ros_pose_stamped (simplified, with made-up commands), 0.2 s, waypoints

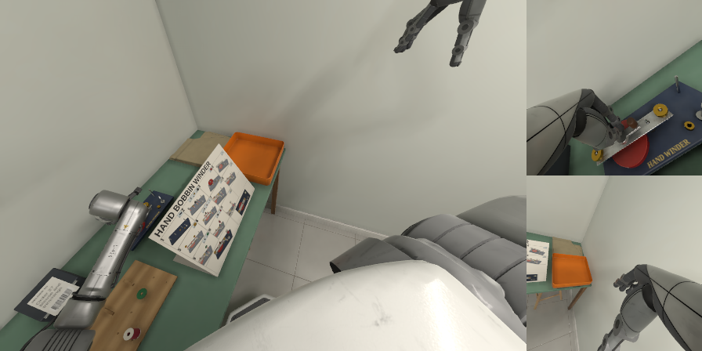R 384 -584 615, 0 0 -100, 100 0 0, 104, tips 9 -10 133, 25 112 135, 7 113 135, -11 113 131. L 662 316 78, 0 0 -100, -70 -72 0, 0, tips 19 -50 132, 27 -58 136, 6 -47 130, -11 -46 61. Base. Camera 124 -37 735, 59 -29 -76, -45 -90 0
right_pose: {position: {x: 0.3840, y: -0.5836, z: 0.6153}, orientation: {x: -0.707, y: -0.707, z: 0.000, w: 0.001}}
right_gripper: {position: 0.1037}
right_thumb: {thumb_x: 0.0088, thumb_y: -0.0100, thumb_z: 0.1331}
right_index: {index_x: 0.0249, index_y: 0.1122, index_z: 0.1349}
right_middle: {middle_x: 0.0065, middle_y: 0.1127, middle_z: 0.1353}
right_ring: {ring_x: -0.0114, ring_y: 0.1131, ring_z: 0.1313}
left_pose: {position: {x: 0.6619, y: 0.3160, z: 0.0782}, orientation: {x: 0.926, y: -0.377, z: -0.001, w: 0.000}}
left_gripper: {position: 0.0000}
left_thumb: {thumb_x: 0.0187, thumb_y: -0.0505, thumb_z: 0.1318}
left_index: {index_x: 0.0270, index_y: -0.0580, index_z: 0.1360}
left_middle: {middle_x: 0.0059, middle_y: -0.0469, middle_z: 0.1304}
left_ring: {ring_x: -0.0107, ring_y: -0.0460, ring_z: 0.0613}
base: {forward: 0.0000, left: 0.0000, turn_left: 0.000}

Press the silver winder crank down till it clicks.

right_pose: {position: {x: 0.3839, y: -0.5835, z: 0.6152}, orientation: {x: -0.707, y: -0.707, z: 0.000, w: 0.001}}
left_pose: {position: {x: 0.6626, y: 0.3158, z: 0.0783}, orientation: {x: 0.925, y: -0.379, z: 0.001, w: -0.002}}
left_gripper: {position: 0.0339}
left_thumb: {thumb_x: 0.0142, thumb_y: -0.0234, thumb_z: 0.1332}
left_index: {index_x: 0.0265, index_y: -0.0773, index_z: 0.1360}
left_middle: {middle_x: 0.0069, middle_y: -0.0747, middle_z: 0.1352}
left_ring: {ring_x: -0.0108, ring_y: -0.0434, ring_z: 0.0705}
base: {forward: -0.0001, left: -0.0001, turn_left: 0.000}
